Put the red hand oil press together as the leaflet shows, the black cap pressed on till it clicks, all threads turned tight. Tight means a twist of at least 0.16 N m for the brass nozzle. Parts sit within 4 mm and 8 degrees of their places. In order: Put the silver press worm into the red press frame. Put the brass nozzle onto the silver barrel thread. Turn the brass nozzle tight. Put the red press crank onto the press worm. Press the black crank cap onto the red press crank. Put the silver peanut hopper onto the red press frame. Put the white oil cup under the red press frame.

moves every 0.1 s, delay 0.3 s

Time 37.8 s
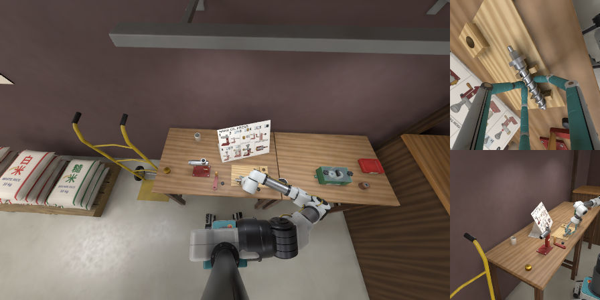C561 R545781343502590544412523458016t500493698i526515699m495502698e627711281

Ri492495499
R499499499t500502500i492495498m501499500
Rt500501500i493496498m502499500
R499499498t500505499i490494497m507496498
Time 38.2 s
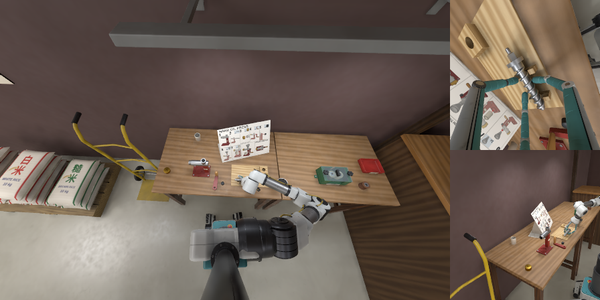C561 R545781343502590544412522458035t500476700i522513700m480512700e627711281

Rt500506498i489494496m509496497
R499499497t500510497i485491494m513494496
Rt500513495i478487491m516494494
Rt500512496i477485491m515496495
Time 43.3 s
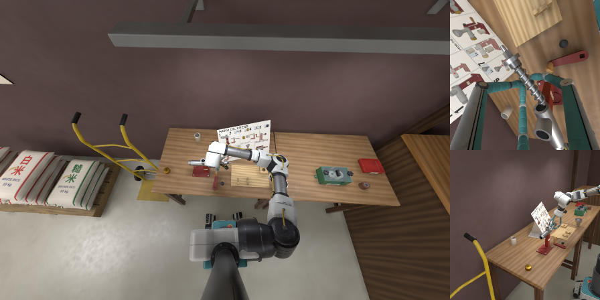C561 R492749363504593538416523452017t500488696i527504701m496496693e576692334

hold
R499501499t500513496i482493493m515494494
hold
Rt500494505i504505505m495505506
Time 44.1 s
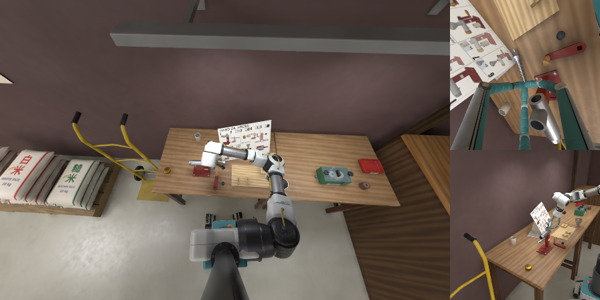C561 R487749363503593538416523451000t500492696i505502696m496501696e574693335

Rt500505500i496498500m504497500
R500500502499498499500t500496500i505503500m495503500
R501501510497493498500t500490500i510506500m490506500
R503504520494485496500t500485500i514508500m486508499
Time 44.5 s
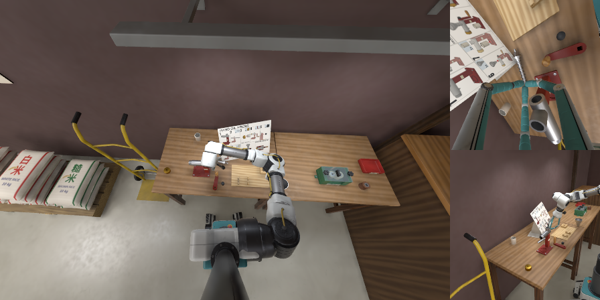C561 R488749363503593538416522451002t500491700i506503699m494503700e574693335

R505510533490476494500t500484500i515509500m485509500
R506518540487468492500t500483500i515509500m485509500
R505530537485464492500t500488500i511506500m489507500
R503540529484463492500
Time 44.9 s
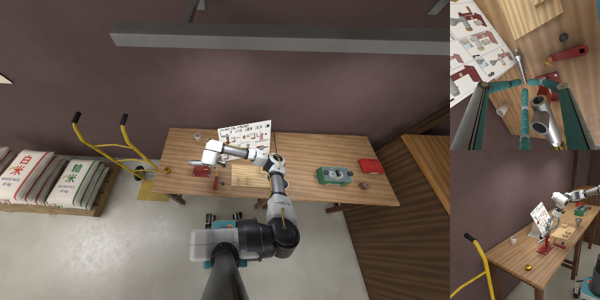C561 R488749366502594535419523445022t500482700i515508700m485508700e575692335

R501545517486467493500i502501500
R499542509489472494500m499500500
R499535504492479495500
R499524501495486497500
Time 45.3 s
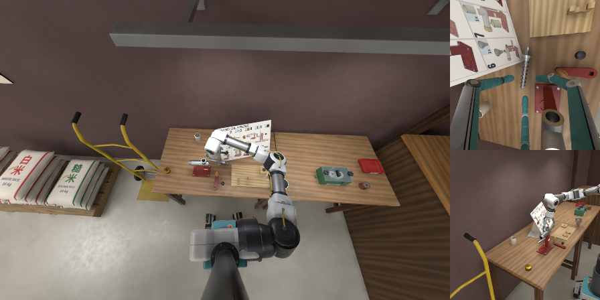C561 R490759376501598520447517417057t500465700i530517700m470518700e574689336

R500513500497492498500
R499505499
hold
hold
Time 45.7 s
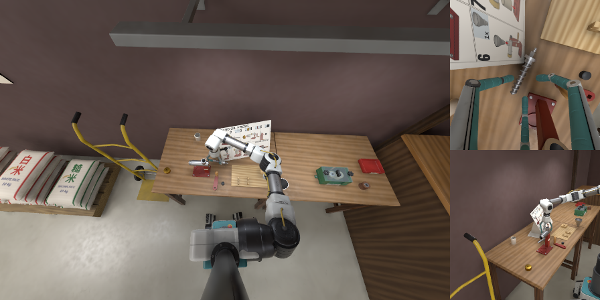C561 R490770378503600509471510405057t500465700i530517700m470518700e569692336

hold
hold
hold
R500509500501500500500
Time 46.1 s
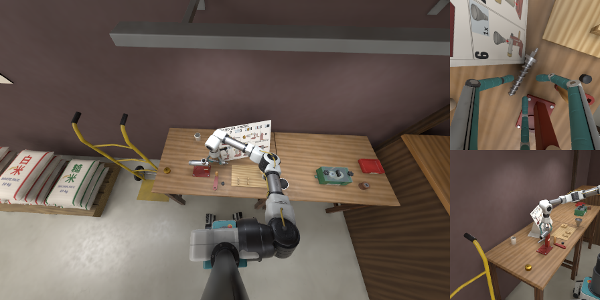C561 R490773378504600508476508403057t500465700i530517700m469518700e568692336

R500520501501500501500
R501531502
R501535503
R501532502501500501500
R500525501
R500515500
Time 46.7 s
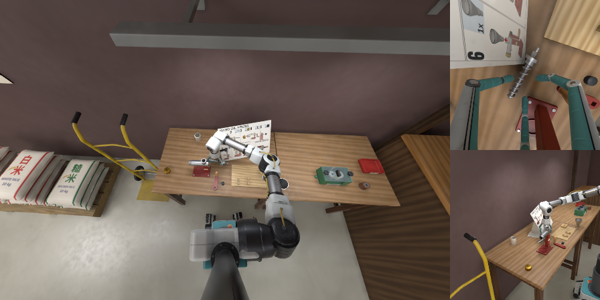C561 R490778379503600508476509403057t500465700i530517700m469518700e568694335

hold
hold
Rt500503500i497499500m503499500
Rt500505500i495498500m504497500
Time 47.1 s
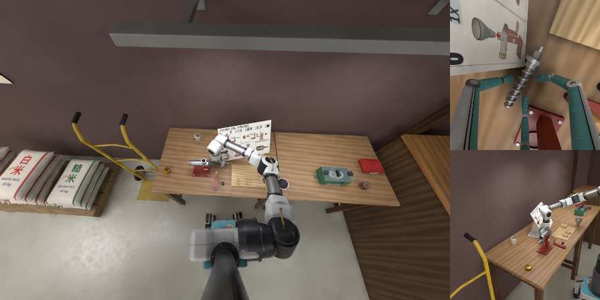C561 R491787380502600509476509403057t500465700i530517700m469518700e567698333

Rt500505500i495497500m504497500
Rt500506500i496497500m504497500
Rt500506500i496497500m505498500
Rt500501500i495497500m505498500
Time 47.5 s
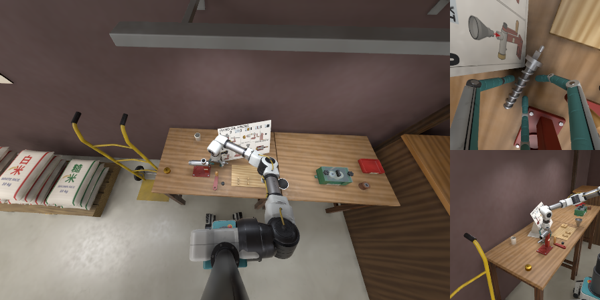C561 R491788380502600509476509403052t500467700i528516700m472516700e567699333

Rt500498500i495498500m505498500
Ri495497500m504497500
Ri495497500m504497500
Ri496497500m504497500
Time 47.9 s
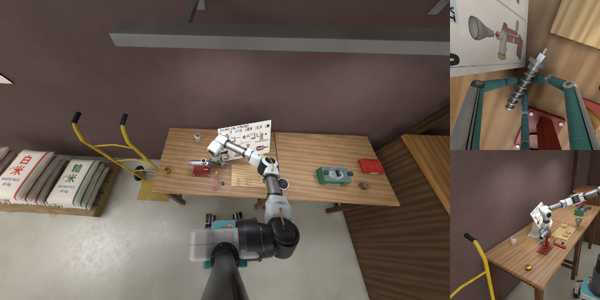C561 R491788380502600509476509403039t500474700i522513700m477513700e567699333

Ri495497500m505497500
Ri495497500m505497500
Ri495497500m505497500
Ri495497500m505497500
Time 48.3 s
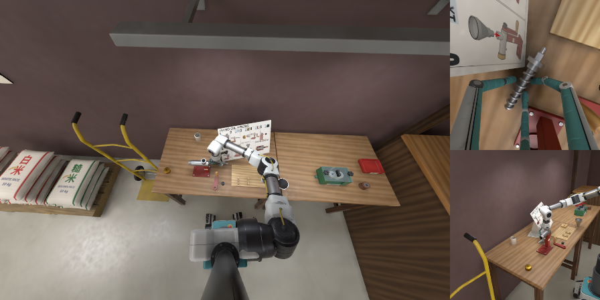C561 R491788380502600509476509403034t500471700i517510700m482510700e567699333

Ri495497500m505497500
Ri495497500m505497500
Ri494496499m505497499
Ri494496499m506496499
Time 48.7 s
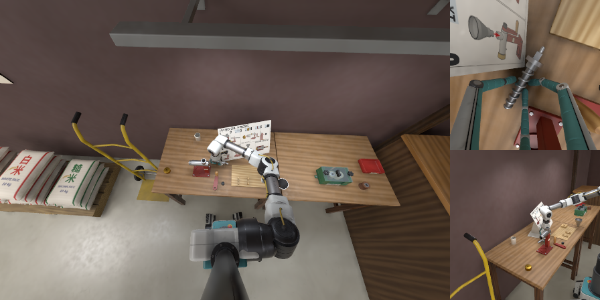C561 R491788380502600509476509403024t500471700i511507700m488507700e567699333

hold
Ri499498499m501499499
Rt500510497i489493495m510494495
Rt500519495i479487489m520488490
